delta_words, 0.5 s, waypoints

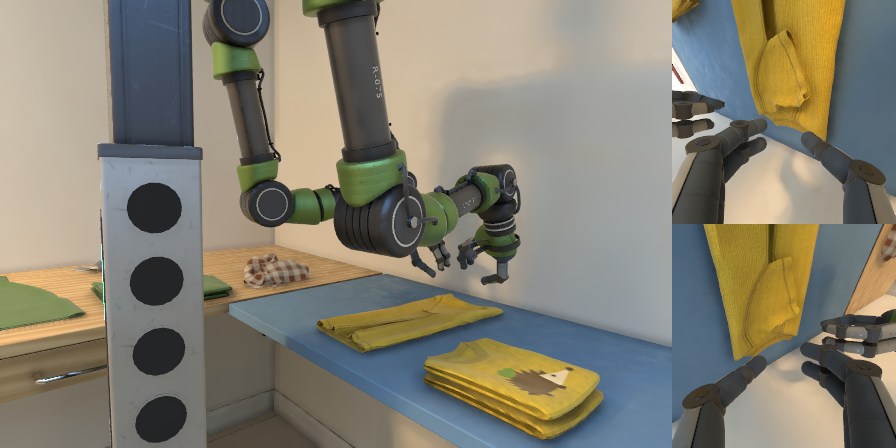R 324 217 973, -10 70 70, -60 -60 52, 36, tips 0 -27 145, 12 26 147, -12 26 146. L 259 236 1084, 56 76 -33, -32 57 76, 36, tips 0 27 145, 12 -26 147, -12 -26 146. Base. Camera 1133, 0 12 99, 100 -2 0

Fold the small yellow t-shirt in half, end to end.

R right 5 down 28 away 9 tipnear 11 ccw 32 tipright 14 open 1t500500500i500500500m500500500 L right 5 down 20 tipaway 16 cw 32 tipleft 4 open 1t500500500i500499500m500499500 B500500500
